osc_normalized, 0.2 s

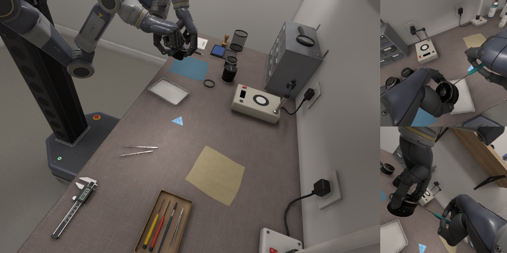R 495 7 222, 46 -3 -89, 85 31 43, 0, tips 17 36 107, 19 54 107, 7 46 63, -10 43 56, -22 42 51. L 475 108 187, -23 -35 -91, -97 1 24, 55, tips 17 -13 125, 24 -83 125, 6 -84 125, -10 -43 55, -22 -42 51. Camera 685 -605 596, -8 65 -75, 94 30 16

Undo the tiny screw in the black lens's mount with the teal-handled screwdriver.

[-0.001, 0.004, 0.000, 0.001, 0.005, -0.001, 0.99, 0.000, 0.000, 0.000, 0.000, 0.000, 0.000, 0.000, 0.000, 0.000, 0.000, 0.000, 0.000, 0.000, 0.000, 0.000, 0.000, 0.000, 0.000, 0.000, 0.000, 0.000, 0.17, 0.000, 0.000, 0.000, 0.000, 0.000, 0.000, 0.000, 0.000, 0.000, 0.000, 0.000, 0.000, 0.000, 0.000, 0.000]
